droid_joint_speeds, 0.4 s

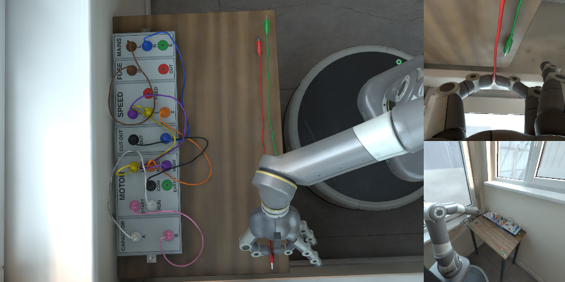R joints -42 9 -43 120 40 61 151, 550 171 58, 24 57 -79, -92 39 0, 4, tips 0 -16 158, 30 102 173, 0 12 160, -30 105 172. Torso joints 507. Base. Camera 614 12 1373, -4 -11 -99, -90 43 -1

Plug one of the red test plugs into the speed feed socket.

[0.00, -0.03, -0.02, -0.07, -0.12, 0.06, 0.09, 1.00, 0.000, 0.008, -0.004, 0.000, 0.000, 0.000, 0.000, -0.010, -0.009, 0.000, -0.014, 0.006, 0.000, 0.000, 0.000, 0.000]
